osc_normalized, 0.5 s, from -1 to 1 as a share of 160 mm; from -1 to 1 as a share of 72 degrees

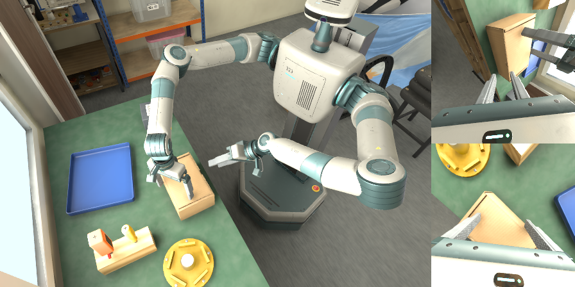R 727 -76 890, -3 9 -100, 35 -93 -10, 128. L 550 -38 927, 41 -61 -68, 75 -21 63, 40. Base. Camera 951 411 1815, -41 -46 -78, -74 68 -1

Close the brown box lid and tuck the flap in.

[0.007, -0.029, 0.194, -0.007, -0.001, -0.004, -0.37, 0.001, -0.003, 0.001, 0.000, 0.000, 0.000, 0.38, 0.000, 0.000, 0.000]
